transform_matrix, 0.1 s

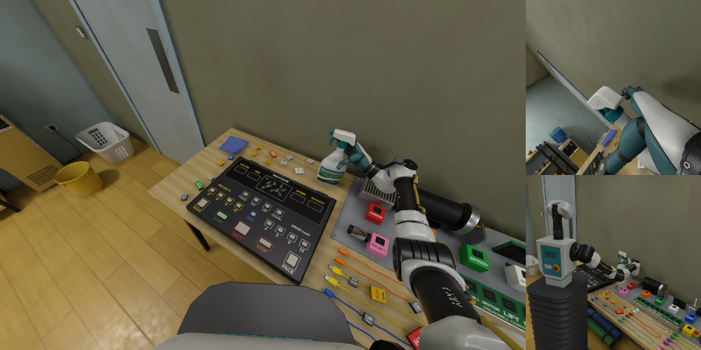R 627 -247 199, 10 99 4, 97 -11 21, 96, tips 15 -37 107, 21 130 107, 4 130 108, -13 131 104, -30 123 86. Base. Camera 78 0 649, 66 4 -75, 5 -100 0
matrix: -0.217 0.971 0.103 0.627 -0.014 -0.108 0.994 -0.247 0.976 0.214 0.037 0.199; gripper: 0.096; thumb: 0.015 -0.037 0.107; index: 0.021 0.130 0.107; middle: 0.004 0.130 0.108; ring: -0.013 0.131 0.104; little: -0.030 0.123 0.086
base: 0.000 0.000 0.000

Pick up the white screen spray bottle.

matrix: -0.216 0.974 0.068 0.639 -0.014 -0.073 0.997 -0.226 0.976 0.214 0.029 0.204; thumb: 0.015 -0.036 0.107; middle: 0.004 0.130 0.109; ring: -0.013 0.130 0.105; little: -0.031 0.124 0.084
